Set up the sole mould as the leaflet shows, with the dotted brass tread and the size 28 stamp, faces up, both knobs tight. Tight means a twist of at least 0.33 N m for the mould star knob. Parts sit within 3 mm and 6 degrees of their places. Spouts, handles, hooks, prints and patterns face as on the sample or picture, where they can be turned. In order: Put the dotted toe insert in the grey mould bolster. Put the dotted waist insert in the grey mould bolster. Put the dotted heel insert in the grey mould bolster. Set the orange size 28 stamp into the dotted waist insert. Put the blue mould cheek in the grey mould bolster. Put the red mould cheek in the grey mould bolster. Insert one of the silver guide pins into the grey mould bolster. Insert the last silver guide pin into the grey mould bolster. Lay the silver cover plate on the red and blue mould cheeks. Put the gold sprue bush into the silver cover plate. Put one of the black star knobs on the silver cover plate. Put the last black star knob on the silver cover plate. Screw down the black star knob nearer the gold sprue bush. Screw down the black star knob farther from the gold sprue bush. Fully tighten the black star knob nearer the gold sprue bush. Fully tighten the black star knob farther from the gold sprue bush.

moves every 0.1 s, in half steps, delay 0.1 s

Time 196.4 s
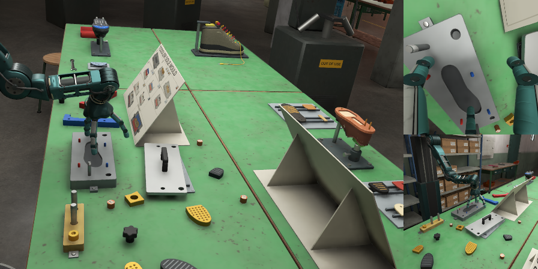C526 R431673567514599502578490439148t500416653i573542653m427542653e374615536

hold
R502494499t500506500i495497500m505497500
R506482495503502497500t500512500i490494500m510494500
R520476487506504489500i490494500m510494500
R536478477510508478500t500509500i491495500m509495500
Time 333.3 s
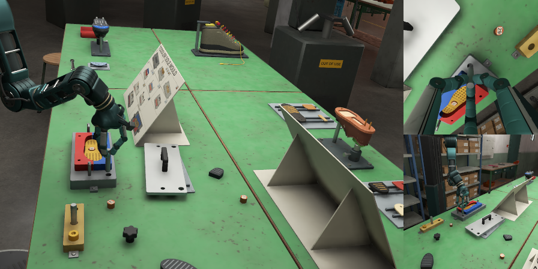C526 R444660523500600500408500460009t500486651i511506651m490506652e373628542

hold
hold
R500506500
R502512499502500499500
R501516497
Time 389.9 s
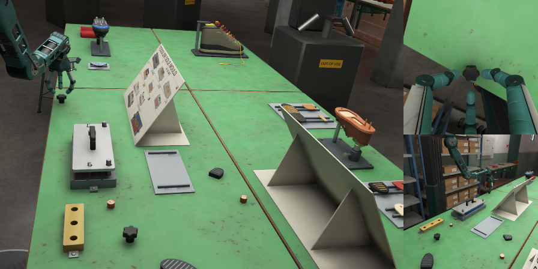C526 R363673674500600500530500405050t500467652i529517652m471517652e357622592

hold
R503508501
R503516503
R503522501
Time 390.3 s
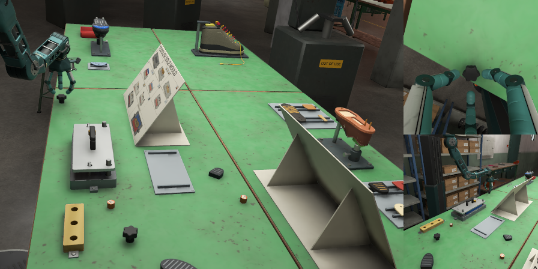C526 R363675674500600500530500405050t500467652i529517652m471517652e357622592

R503526501
R502526499
R500520500
R499512498
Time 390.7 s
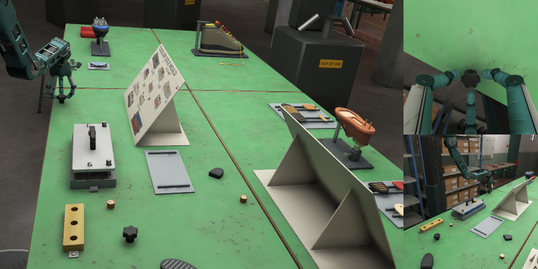C526 R364679674500600500530500405050t500467652i529517652m471517652e357622592

hold
R500500500
Rt500502500i498499500m501499500
Rt500504500i496498500m503498500
hold
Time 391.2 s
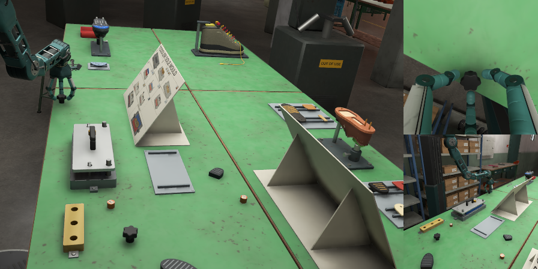C526 R364681674500600500530500405049t500468652i528516652m471517652e357622592

Rt500504500i496498500m503498500
Rt500504500i496498500m503498500
Rt500504500i496498500m503498500
Rt500504500i496498500m503498500
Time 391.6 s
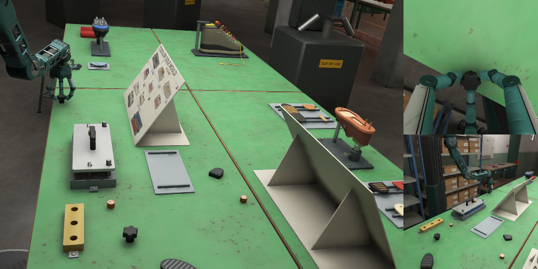C526 R364681674500600500530500405039t500473652i524514652m475514652e357622592

Rt500504500i496498500m503498500
Rt500504500i496497500m503498500
Rt500503499i495497498m503498499
Rt500511496i485492493m514492494
Rt500518491i476486486m523487487
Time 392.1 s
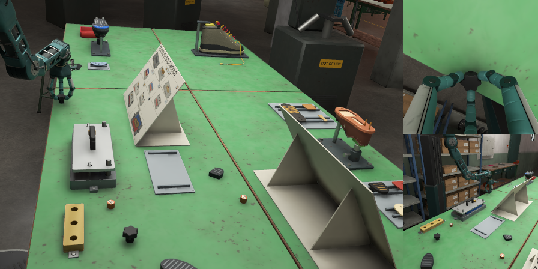C526 R364681674500600500530500405033t500476653i521512653m477513652e357622592

Rt500521490i474485484m526485485
Rt500520490
Rm524486486
Rt500517492i478487487m521488489
Rt500513494i482490491m517490492
R500498500
R500492500
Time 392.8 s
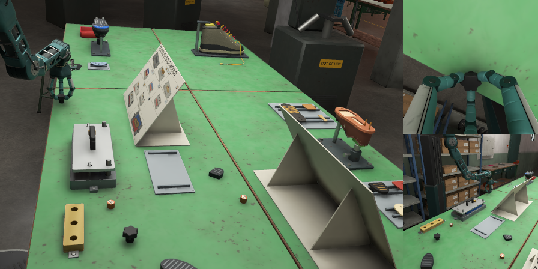C526 R364681674500600500530500405031t500477652i520512652m478512651e357622592

R501482497
R512472484
R525466467
R538462448500502500500
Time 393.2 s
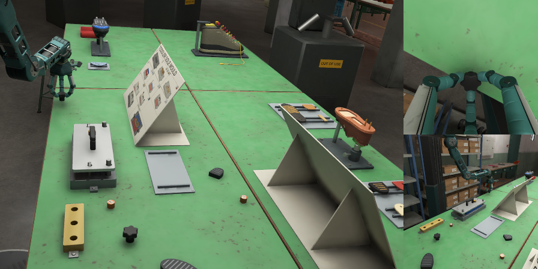C526 R366675671500600500530500405031t500477652i520512652m478512652e358624589

R549458434500504500500t500515494i481489490m518489491
R557458426500504500500t500517492i478487488m521488489
R560458423498506501500t500519491i476486486m523486487
R559460421497508499500t500520490i475485485m524486486
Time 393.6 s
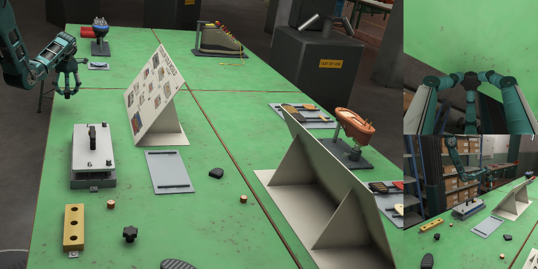C526 R378666655500600501526501404031t500477652i520512652m478512651e360628579

R561462420497508499500
R560464418498510501500
R559466417498512501500
R557468417499512498500
